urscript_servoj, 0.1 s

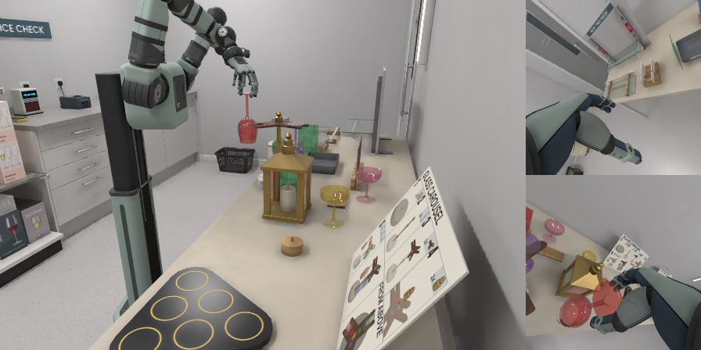R joints 166 6 54 121 72 -36 48, 393 -131 385, 0 0 -100, 65 -76 1, 56, tips 13 5 104, 20 74 105, 5 74 106, -8 36 48. L joints 147 9 -96 113 -68 -12 -15, 294 559 358, 0 0 -100, -88 -48 -1, 78, tips 12 6 104, 20 -85 105, 6 -85 105, -8 -34 55. Torso joints 814. Base. Camera 520 -1304 513, -6 94 -33, 100 6 -1
servoj([2.9002, 0.0966, 0.9494, 2.1128, 1.2594, -0.6261, 0.8395]) # right
rq_move(77) # right
set_thumb([0.013, 0.005, 0.104]) # right
set_index([0.020, 0.074, 0.105]) # right
set_middle([0.005, 0.074, 0.106]) # right
set_ring([-0.008, 0.036, 0.048]) # right
servoj([2.5726, 0.1645, -1.6686, 1.9686, -1.1830, -0.2023, -0.2705]) # left
rq_move(7) # left
set_thumb([0.012, 0.006, 0.104]) # left
set_index([0.020, -0.085, 0.105]) # left
set_middle([0.006, -0.085, 0.105]) # left
set_ring([-0.008, -0.034, 0.055]) # left
set_torso([0.814])
set_base([0.000, 0.000, 0.0000])

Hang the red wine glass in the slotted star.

servoj([2.8304, 0.0093, 1.0433, 2.1777, 1.2214, -0.6158, 1.0680]) # right
rq_move(122) # right
set_thumb([0.013, 0.012, 0.104]) # right
set_index([0.019, 0.070, 0.105]) # right
set_middle([0.006, 0.072, 0.105]) # right
set_thumb([0.013, 0.006, 0.104]) # left
set_index([0.020, -0.084, 0.105]) # left
